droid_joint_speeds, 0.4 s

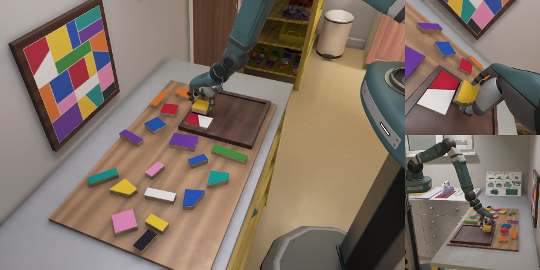R joints 34 60 102 -20 -5, 539 -305 67, -3 -5 -100, 87 -49 0, 34, tips 15 13 124, 16 80 125, 6 44 65. Torso joints 763. Base. Camera 492 621 746, 3 -75 -66, -100 -5 0

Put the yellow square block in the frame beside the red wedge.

[-0.01, 0.11, -0.04, -0.11, 0.00, 0.80, 0.000, 0.000, 0.000, 0.000, 0.000, 0.000, 0.000, 0.000, 0.000, 0.000, 0.000, 0.000, 0.000]
